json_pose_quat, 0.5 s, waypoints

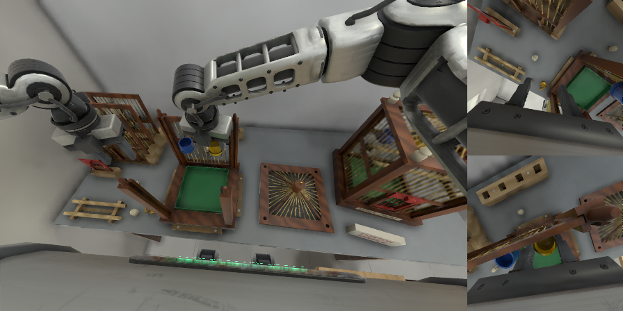R 397 80 196, 24 -5 -97, -19 -98 0, 41. L 330 332 201, 0 0 -100, 32 -95 0, 54. Base. Head 4 55. Camera 112 5 549, 57 4 -82, 7 -100 0
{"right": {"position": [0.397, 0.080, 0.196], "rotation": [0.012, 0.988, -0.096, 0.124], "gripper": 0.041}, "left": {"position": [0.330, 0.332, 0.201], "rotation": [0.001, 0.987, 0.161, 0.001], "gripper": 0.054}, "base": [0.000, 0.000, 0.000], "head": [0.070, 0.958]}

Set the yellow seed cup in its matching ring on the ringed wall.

{"right": {"position": [0.398, 0.080, 0.188], "rotation": [0.011, 0.987, -0.096, 0.131], "gripper": 0.031}, "left": {"position": [0.330, 0.332, 0.200]}}
